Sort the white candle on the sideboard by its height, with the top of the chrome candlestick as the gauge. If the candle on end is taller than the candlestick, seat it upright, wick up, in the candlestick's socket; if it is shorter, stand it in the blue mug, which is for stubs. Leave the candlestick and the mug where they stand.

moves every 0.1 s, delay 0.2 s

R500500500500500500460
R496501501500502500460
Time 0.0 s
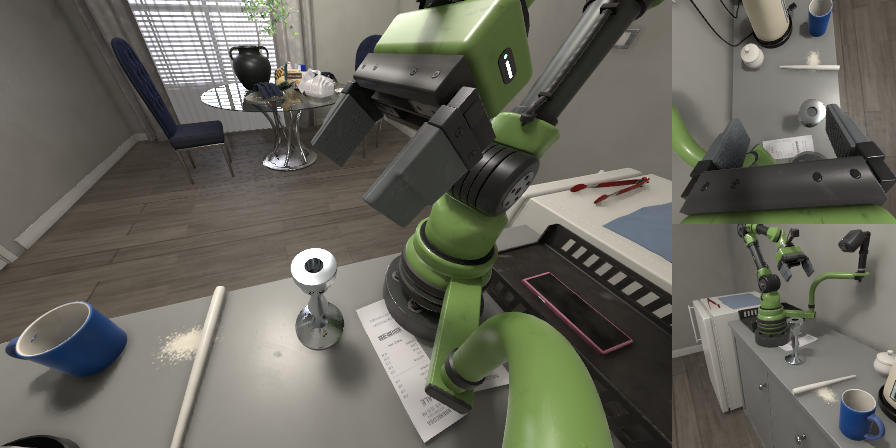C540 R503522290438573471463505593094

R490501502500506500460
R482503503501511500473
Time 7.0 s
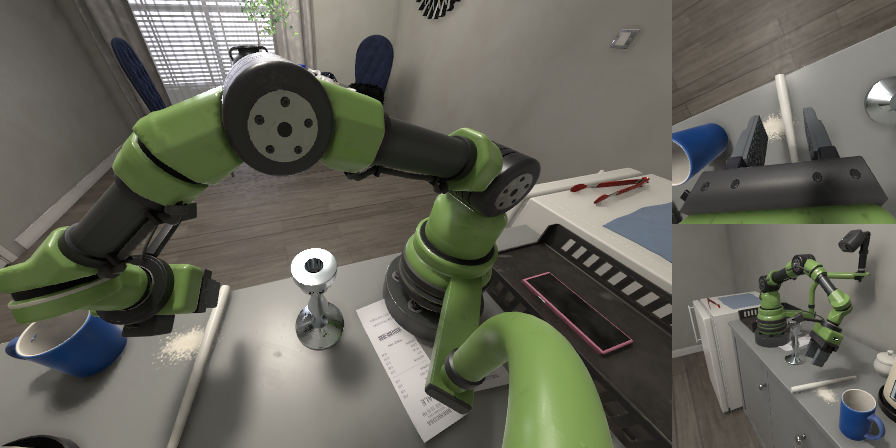C540 R446579298495587549600502506046

R499536504
R499531505
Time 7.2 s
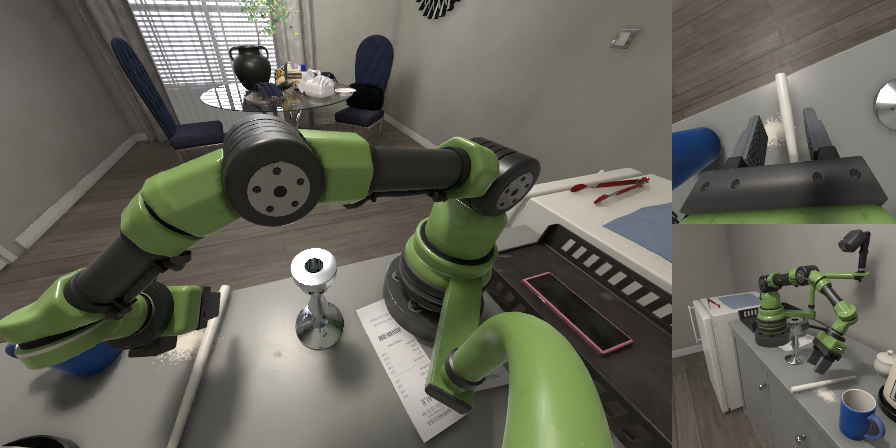C540 R445585297496583555600501506046

R499527505
R499520504
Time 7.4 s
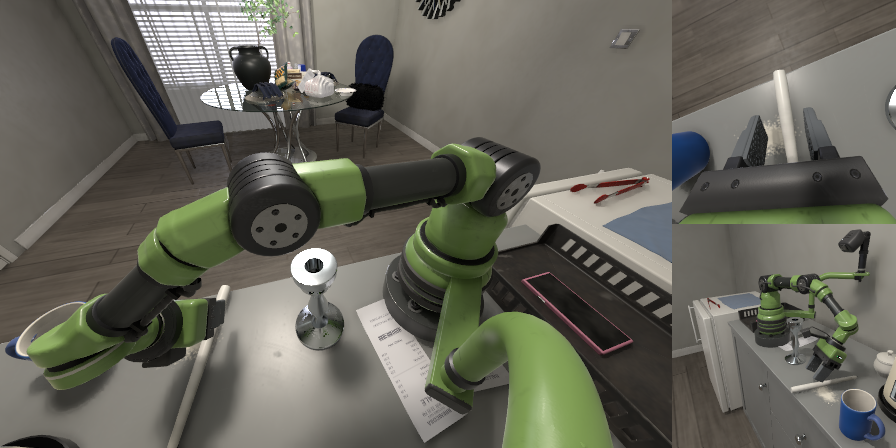C540 R445591297496582557600500507046

R499515503
hold
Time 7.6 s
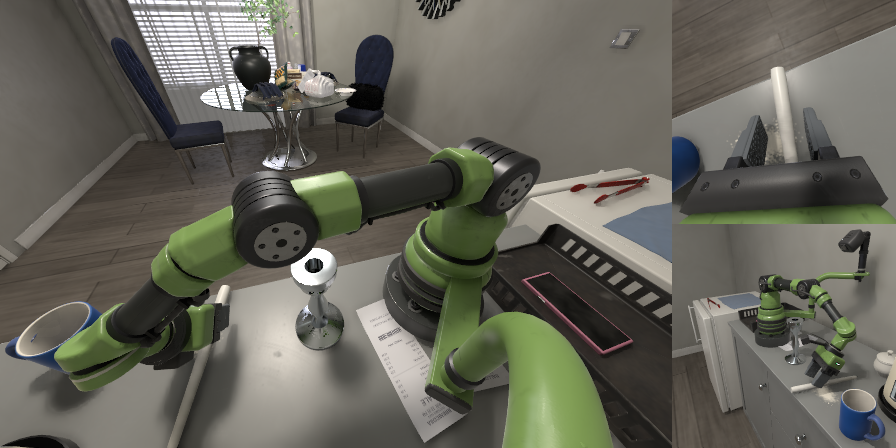C540 R445596298496582557600500507046

R500504500
hold
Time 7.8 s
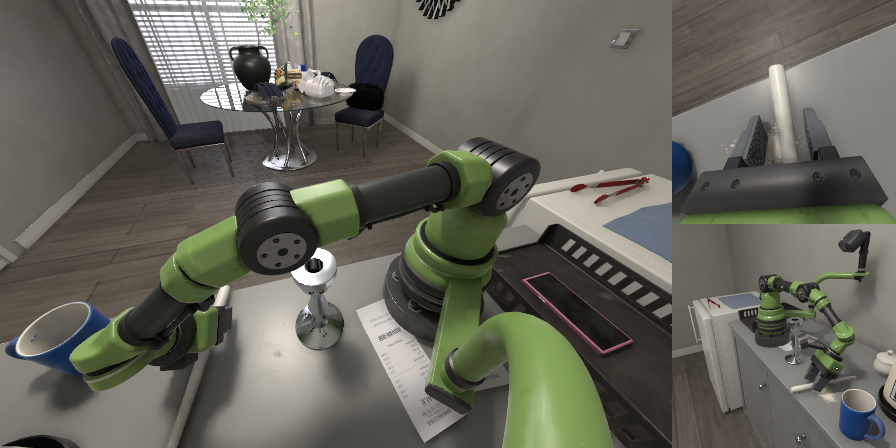C540 R445599299496582557600500507046

hold
hold
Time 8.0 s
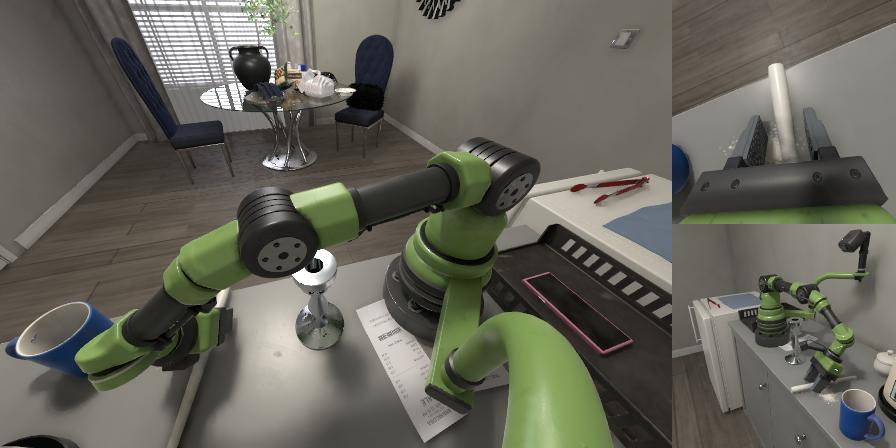C540 R445600299496582557600500507046

R500500500500500500460
R500500500500500500460
R500500500500500500460
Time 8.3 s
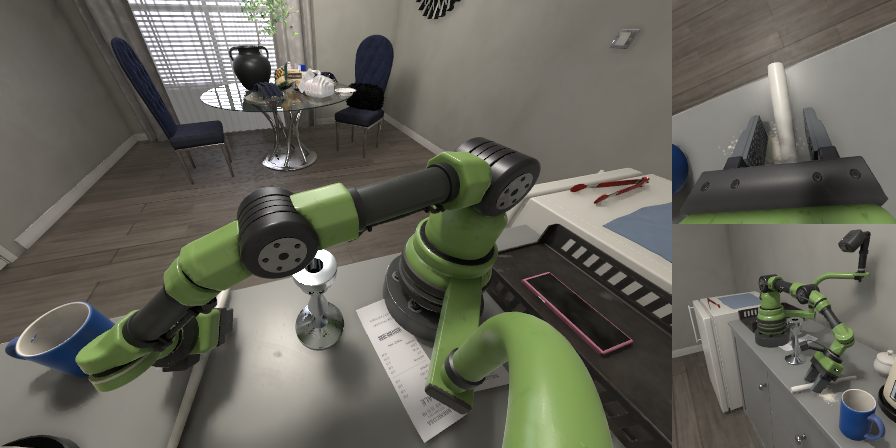C540 R445600299496582557600500507046

R500500500500500500475
hold
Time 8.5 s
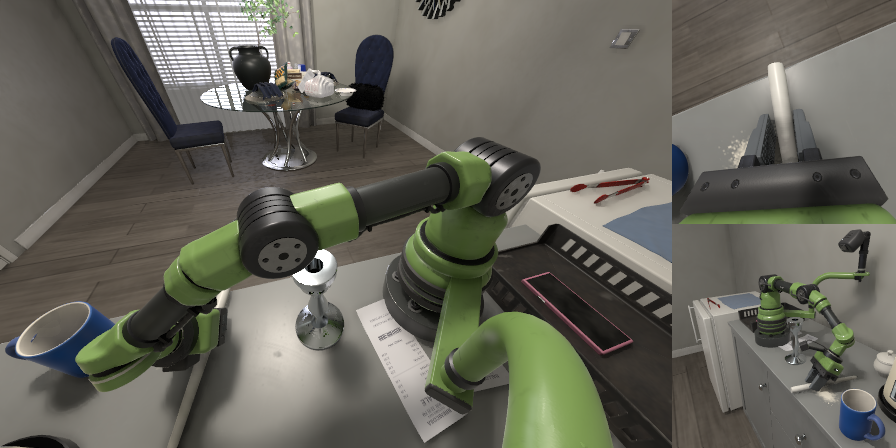C540 R445600299496582557600500507020

hold
R500499500
R500495500499500501500
R501489500497500503500
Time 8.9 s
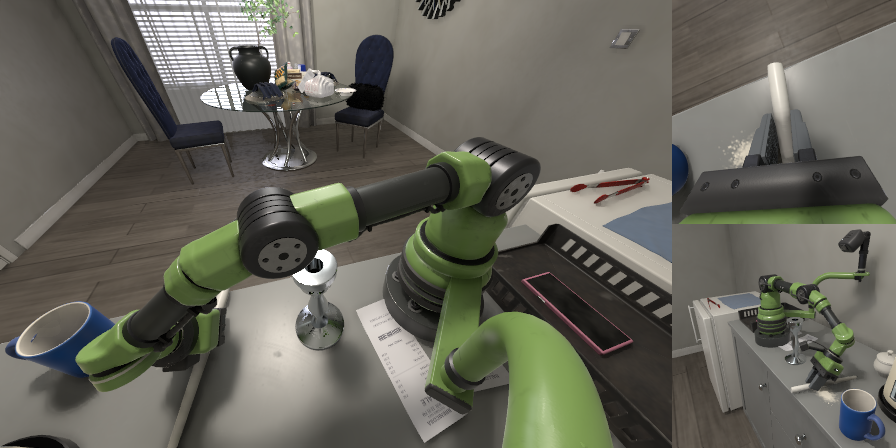C540 R445600299496582557600500507019

R503481499493500507500
R506474499490499510500
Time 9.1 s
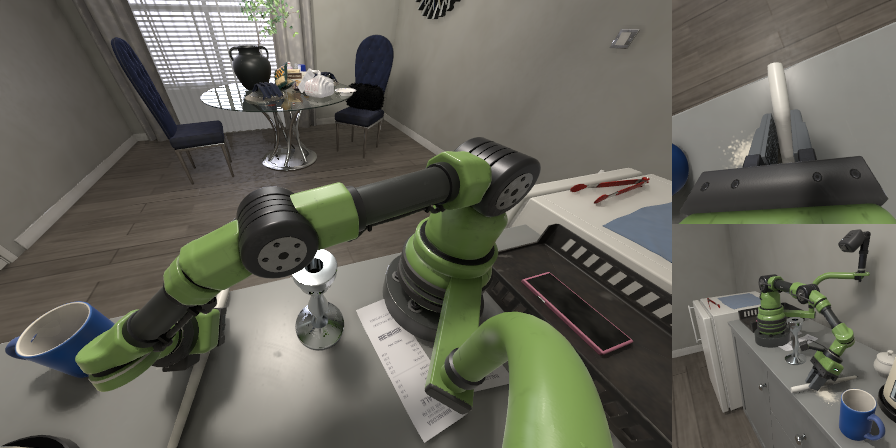C540 R445600299496582557600500507019

R509468499486499512500
R511466500484499513500
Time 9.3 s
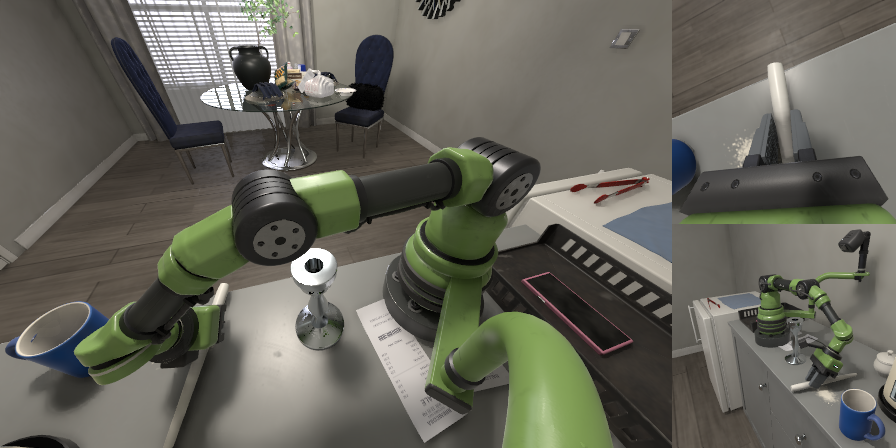C540 R445597299493584554600504507019

R514467500482499514500
R516470501481499514500
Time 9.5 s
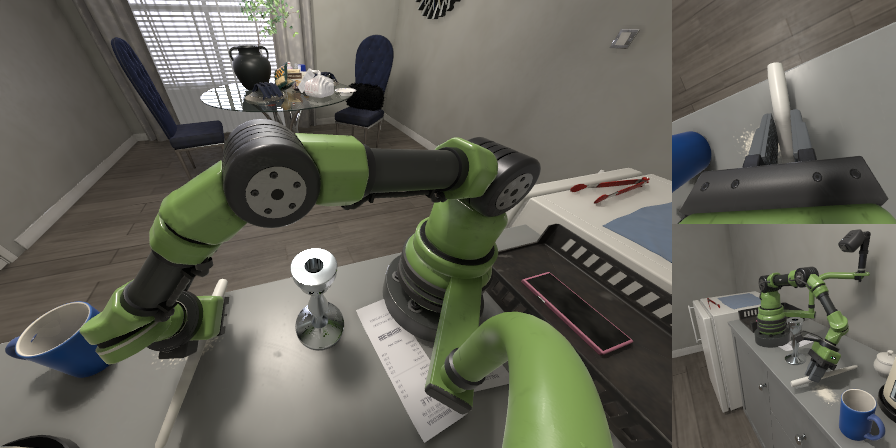C540 R446592299486587548599512508019

R518474500480499513500
R518476500479498511500
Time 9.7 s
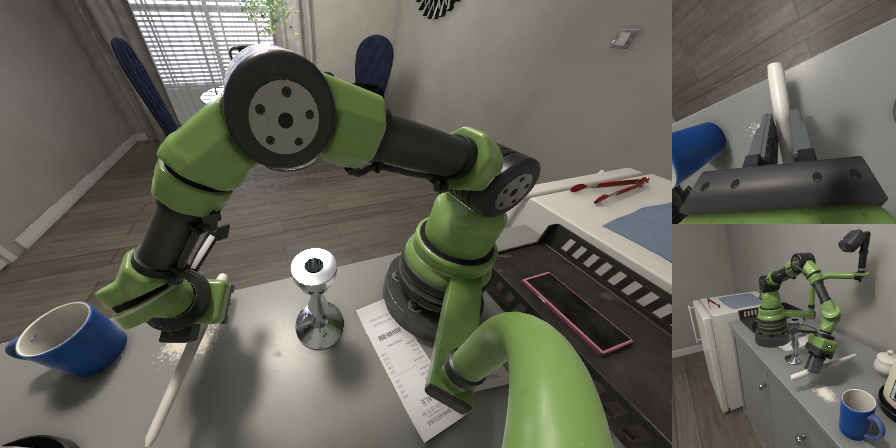C540 R448586299478590539598521506019

R518476500478498510500
R517476499478498509500
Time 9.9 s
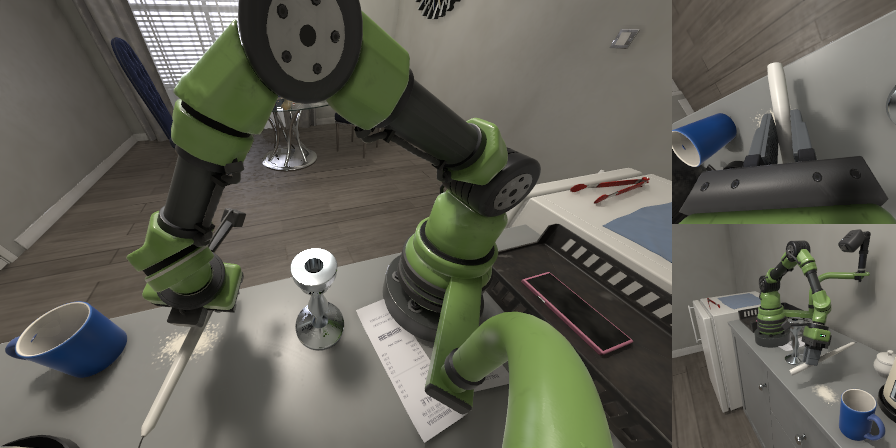C540 R451581299470591528595530504019

R516479499480499507500
R514482499483499504500
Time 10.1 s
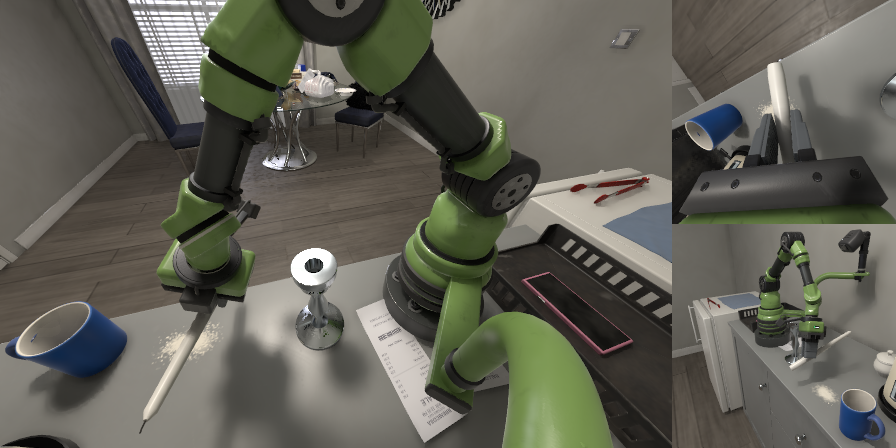C540 R454577299464592515593536501019

R511484500485499504500
R510482500485499503500
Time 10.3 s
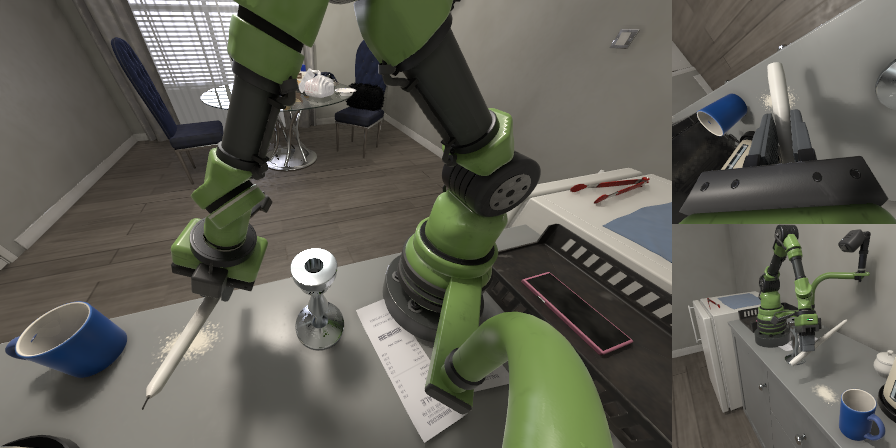C540 R457573299459591503591541497019

R512479500484498502500
R515476500482498500500
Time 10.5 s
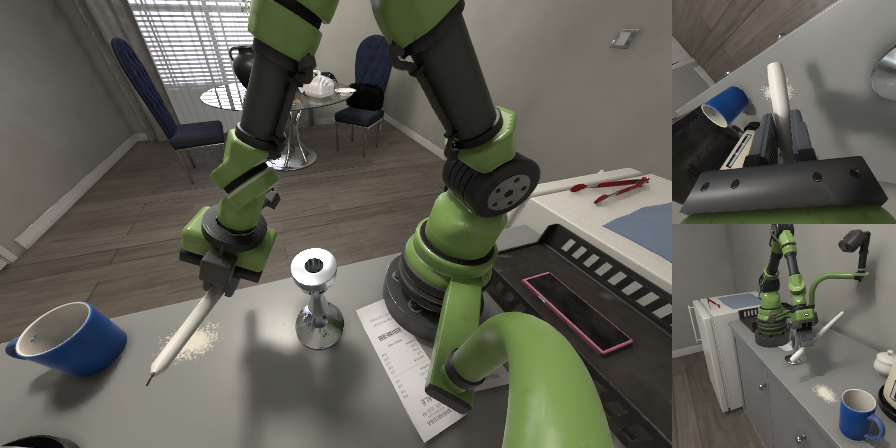C540 R459570299457590495590542494019

R517472500480498499500
R519468499478498498500
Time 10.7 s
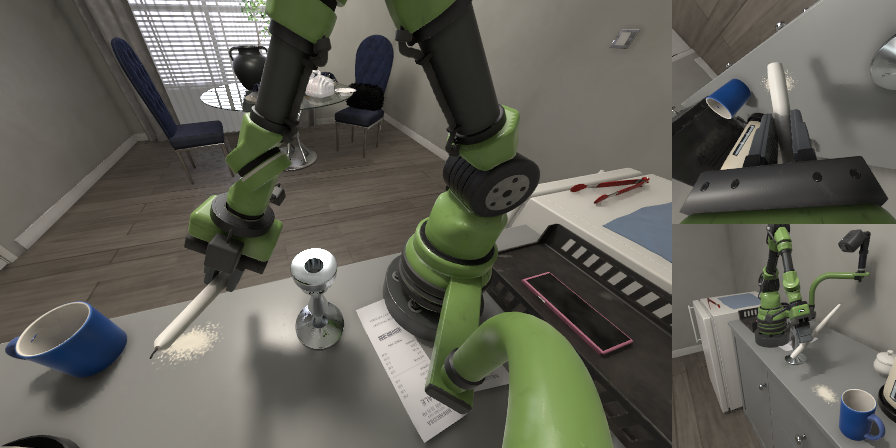C540 R460566299455588486589544491019

R521464499476497497500
R522462499476497496500
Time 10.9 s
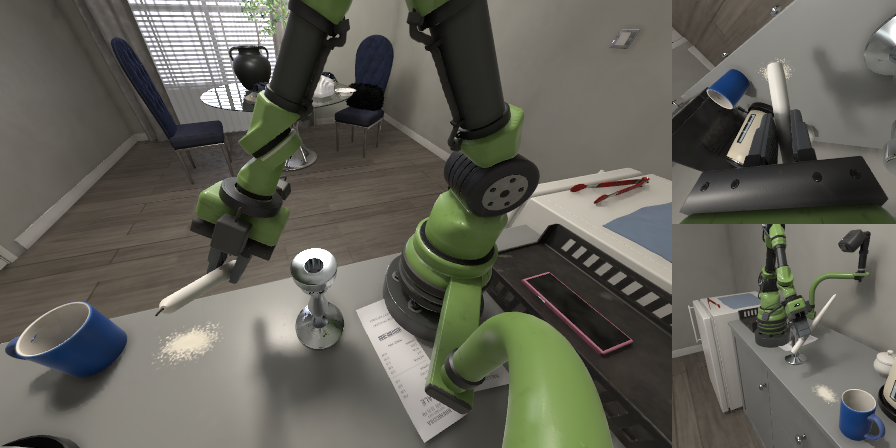C540 R463562299456586475590542487019

R525462500476497494500
R527463501477496492500
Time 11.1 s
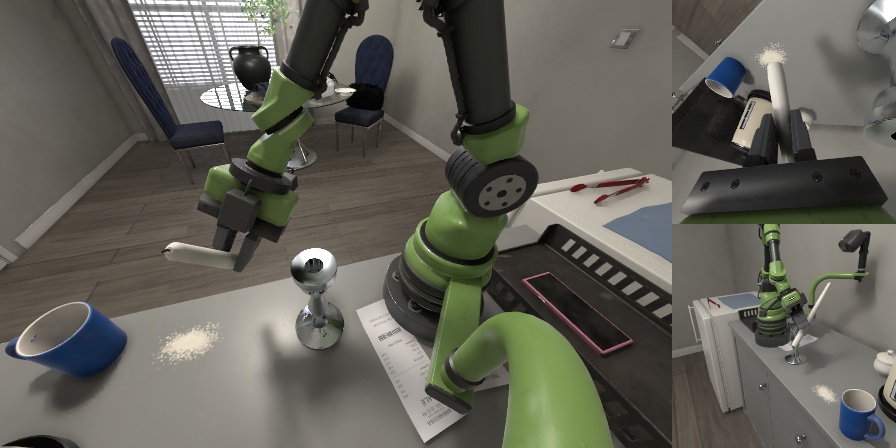C540 R467556299457582463590539483019

R530466501477496490500
R532471501478496489500
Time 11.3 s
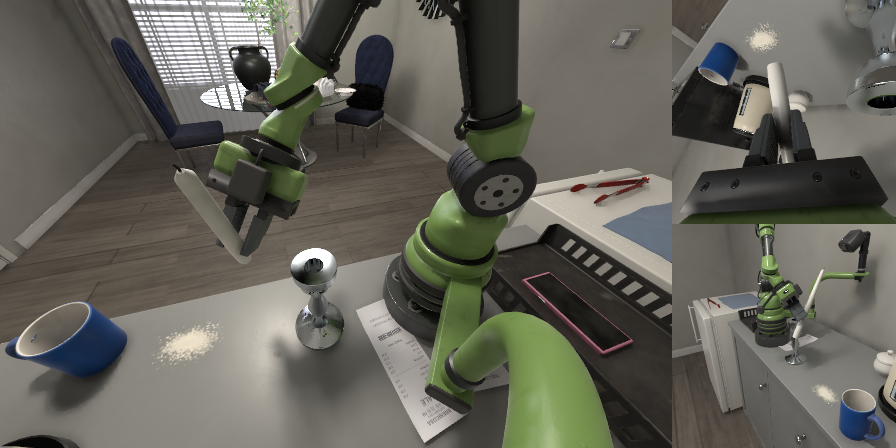C540 R471549298461578451592534479019

R536479500479496488500
R538487500480495487500
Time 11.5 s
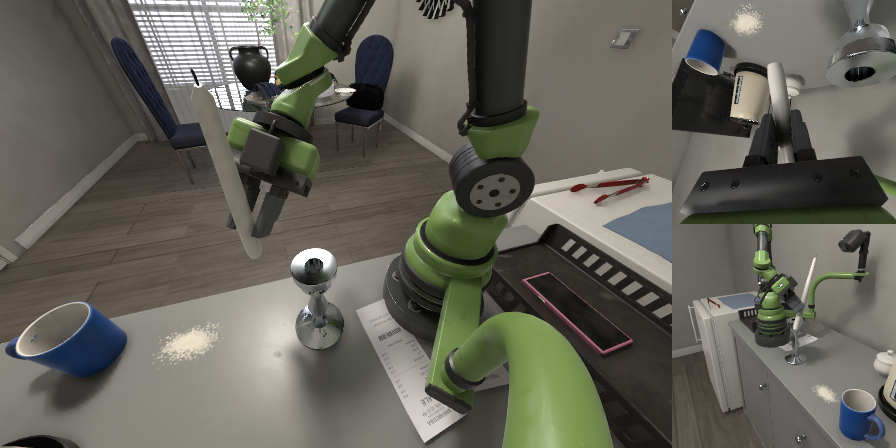C540 R476543299466572440594526478019

R535496499483496488500
R528501499487497491500
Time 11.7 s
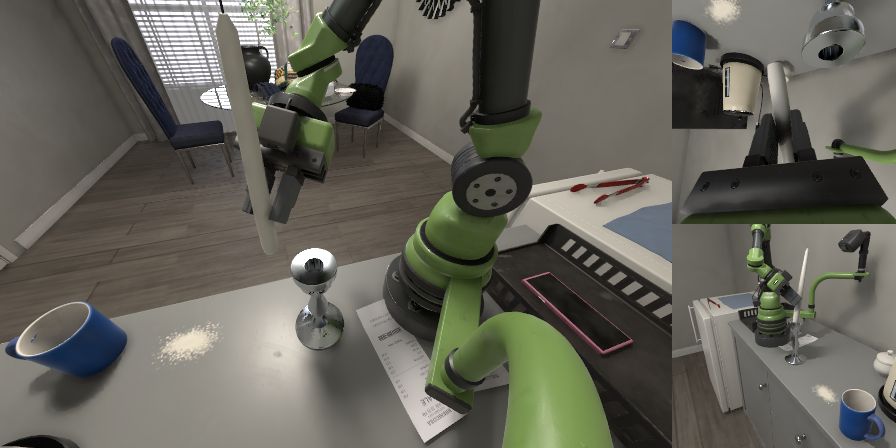C540 R482539299472566430596516477019

R517503499492498495500
hold
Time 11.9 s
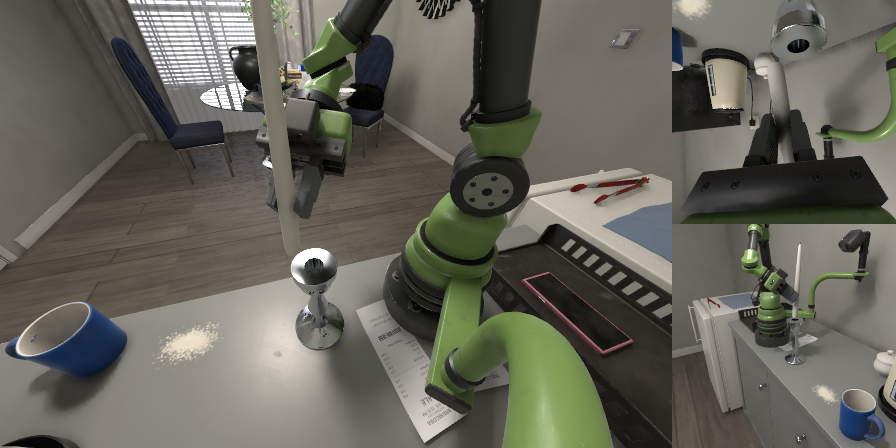C540 R489538299479560423598506479019

hold
hold
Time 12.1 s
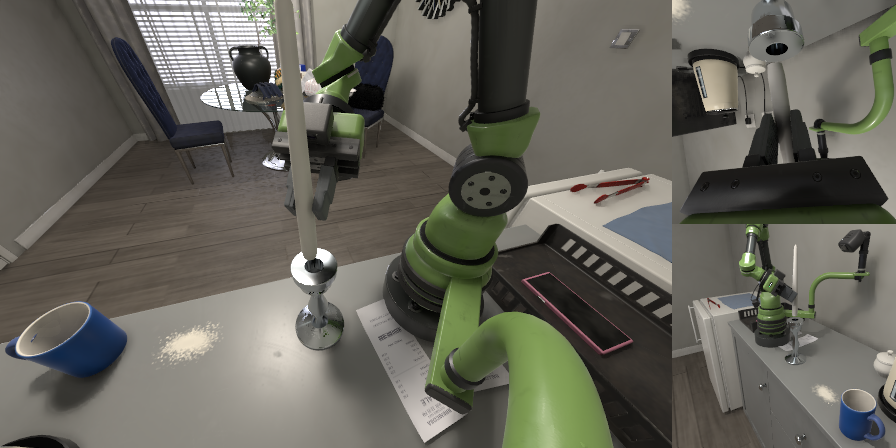C540 R493538299483556419598501480019

R499505500499500500500
R499510500499500499500
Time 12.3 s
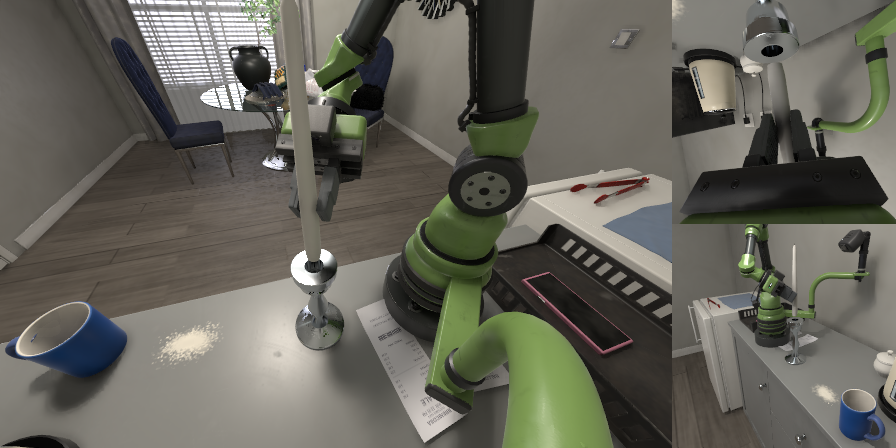C540 R493538299483555418598500480019

R500515500
R500516500
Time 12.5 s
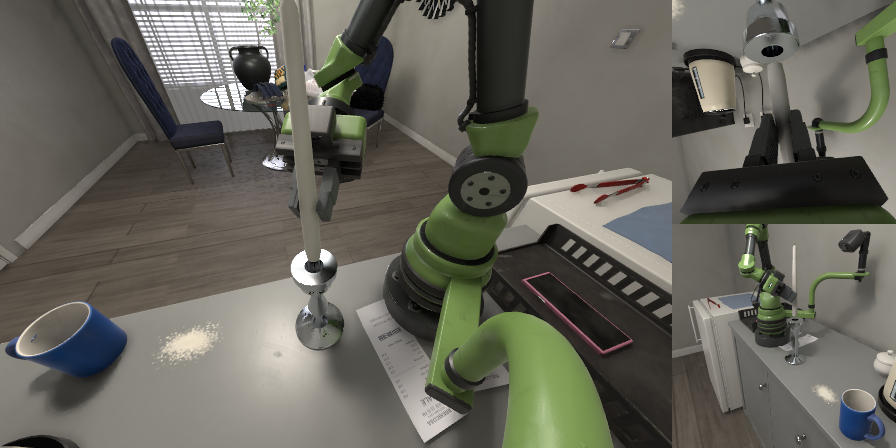C540 R493539299483555418598500480019

R500516500
R500515500
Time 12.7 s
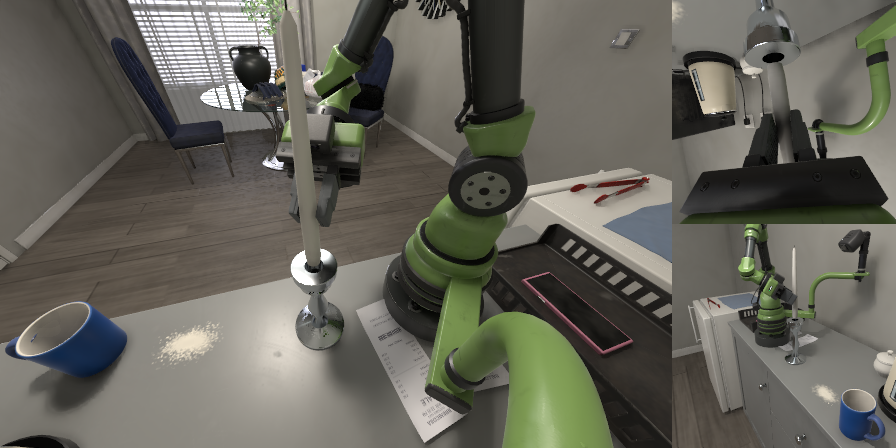C540 R493541299484555418598499480019

R500514500
R500512500
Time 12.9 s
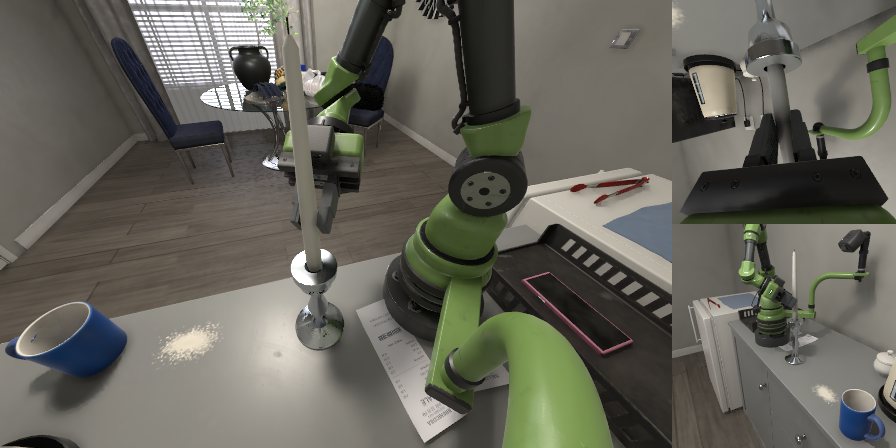C540 R493544299484555418598499480019

hold
hold
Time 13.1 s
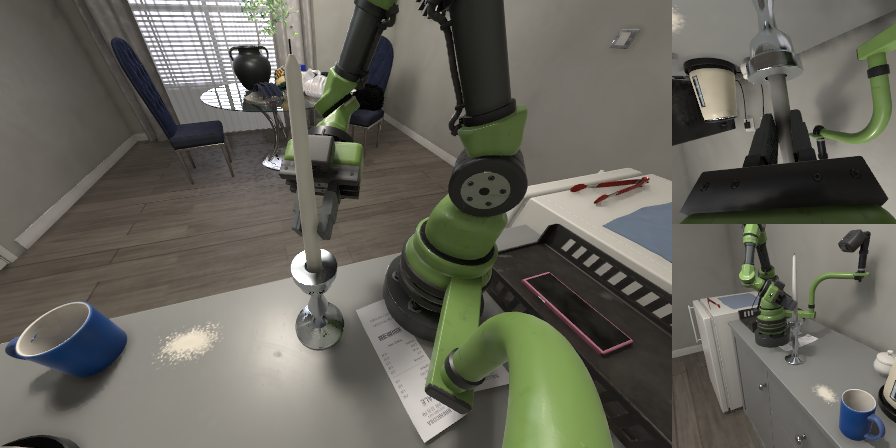C540 R493547299484555418598499480019

hold
hold
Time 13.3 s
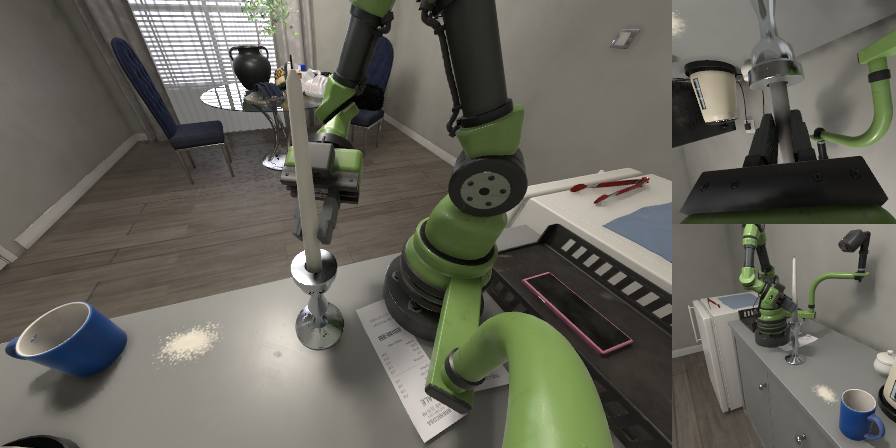C540 R493548299484555418598499480019

R500501500501500500533
hold
hold
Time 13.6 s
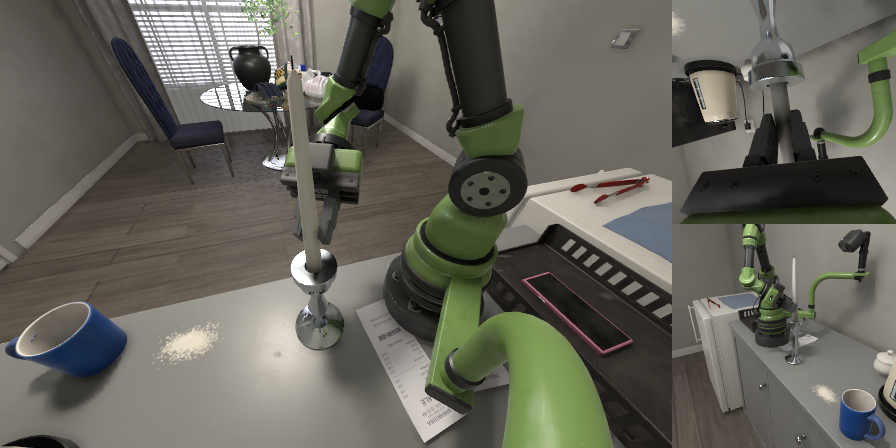C540 R493548299484554418598499480019

R500501500500500500500
hold
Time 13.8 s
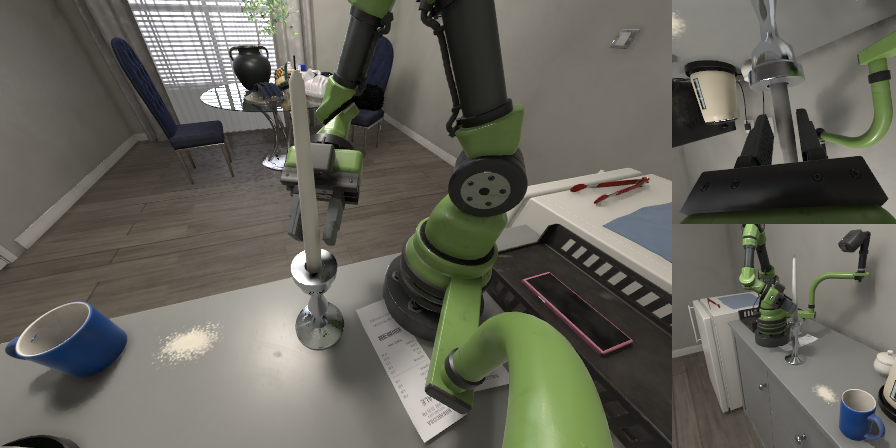C540 R493548299484555418598500480042

hold
R501497505
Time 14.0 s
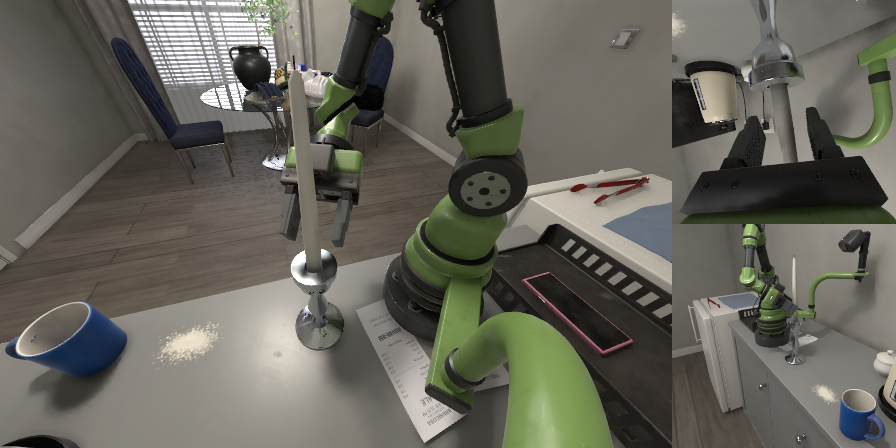C540 R493548299484555418598500481052

R502492512
R504486524
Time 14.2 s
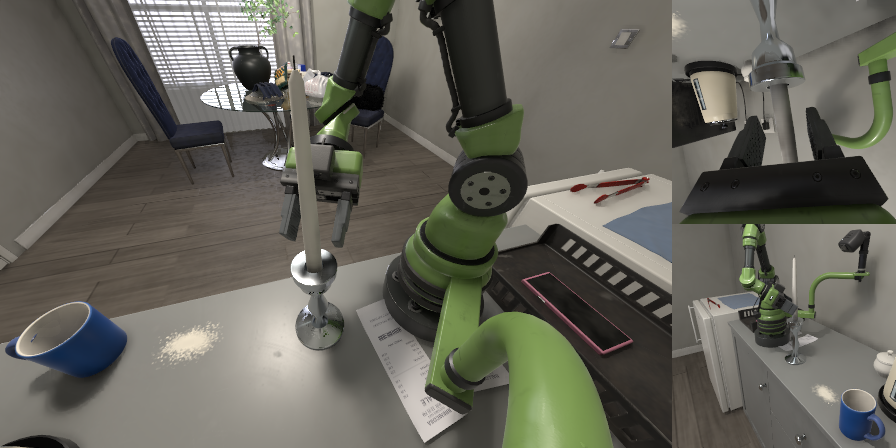C540 R493549299484555418598500480052

R506480534
R508478539
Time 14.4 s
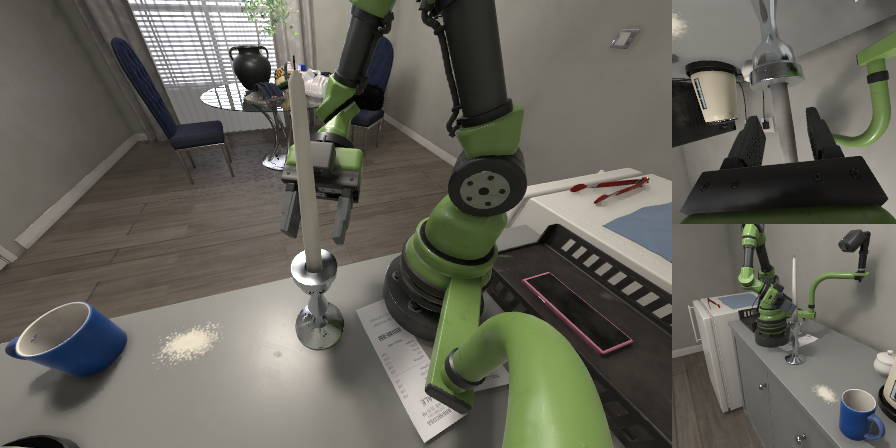C540 R494548300484555418598500480052

R508479536
R506485526
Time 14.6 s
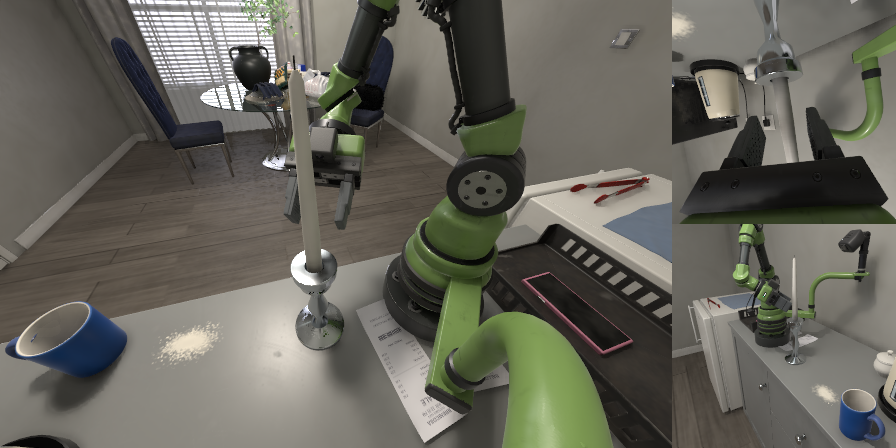C540 R494545306484555418598500480052

R503491514
hold
